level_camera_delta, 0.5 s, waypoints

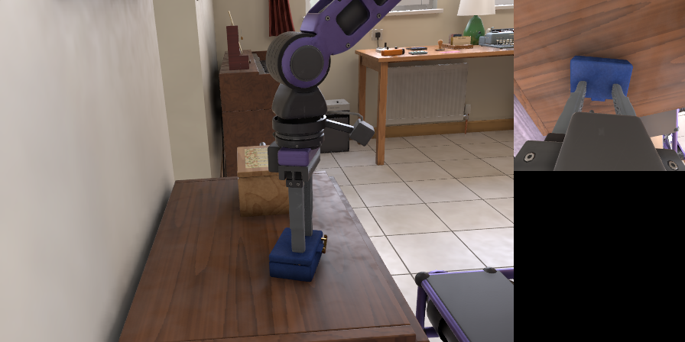R 48 307 588, 1 100 1, 31 -1 95, 38. Camera 1115, -2 33 94, 100 5 0

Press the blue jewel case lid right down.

R507488500500500500540
